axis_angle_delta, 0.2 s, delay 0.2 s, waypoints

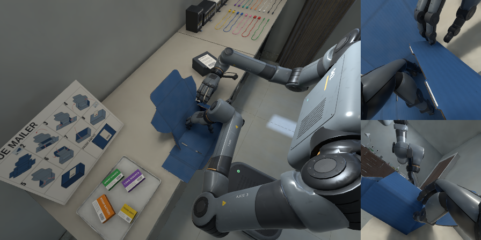R 475 -113 886, 2 66 -75, 3 75 66, 30, tips 17 23 124, 26 70 125, 6 69 124, -15 70 121. L 434 1 826, -14 0 -99, -99 0 14, 90, tips 17 6 124, 28 -99 125, 6 -103 124, -17 -99 121. Base. Camera 271 418 1565, 31 -45 -84, -85 -52 -4

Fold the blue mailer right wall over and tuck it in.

right position: -2.1 -0.7 -0.4; rotation: -0.17 0.99 0.01 0.2; gripper: 3.0; thumb: 0.0 0.1 -0.1; index: 0.0 0.0 0.0; middle: 0.0 0.1 0.0; ring: 0.0 0.1 0.0
left position: -0.1 0.3 -1.3; rotation: 0.04 1.00 -0.02 2.2; gripper: 9.5; thumb: 0.0 -0.1 0.0; index: 0.0 0.0 0.0; middle: 0.0 -1.6 -0.2; ring: 0.0 0.0 0.0
base: 0.0 0.0 -0.1
